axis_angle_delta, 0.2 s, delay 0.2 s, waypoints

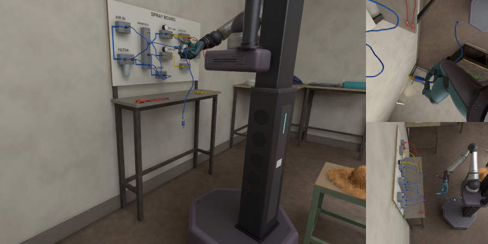R 378 99 1079, 21 95 25, -3 26 -97, 0, tips 16 37 106, 19 53 108, 7 45 63, -10 43 56, -22 42 51. Base. Camera -502 873 996, 71 -66 -25, -68 -74 2

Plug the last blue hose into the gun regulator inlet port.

position: 0.0 0.0 4.1; thumb: 0.1 0.4 -0.2; index: 0.1 -0.5 -0.3; middle: 0.0 0.0 0.0; ring: 0.0 0.0 0.0; little: 0.0 0.0 0.0
base: 0.0 0.0 0.0
